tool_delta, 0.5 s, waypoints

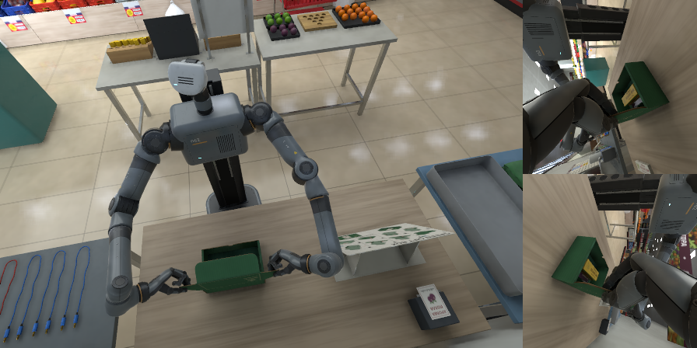R -321 1002 169, 76 62 -20, 22 5 97, 0, tips 17 37 123, 24 52 124, 6 54 125, -13 40 66. L 14 998 220, -66 62 -42, 52 -4 -86, 3, tips 17 -36 124, 24 -54 125, 6 -58 124, -13 -40 67. Base. Camera 1975, -3 83 55, 100 4 0

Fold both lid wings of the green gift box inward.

R501501500506500505499t504532484i499486493m500481489r500500494 L501499500494500495497t504466483i499516491m500516491r500500495 B500500499
